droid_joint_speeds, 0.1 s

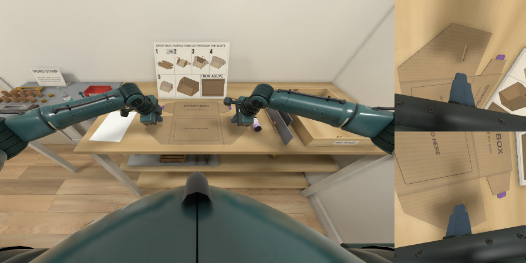R joints 77 45 -89 98 63 -62 -33, 555 -172 838, 41 15 -90, 91 0 42, 0. L joints 73 45 -83 98 61 -64 -34, 561 176 841, 43 -15 -89, 90 1 43, 0. Torso joints 342. Base. Head 0 49. Camera 108 0 1267, 66 0 -75, 0 -100 0

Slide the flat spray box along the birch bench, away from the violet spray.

[0.01, -0.06, 0.00, -0.05, 0.03, -0.09, 0.02, 1.00, 0.01, -0.04, 0.01, -0.06, 0.08, -0.06, -0.05, 1.00, 0.000, 0.000, 0.000, 0.00, 0.00, 0.00]
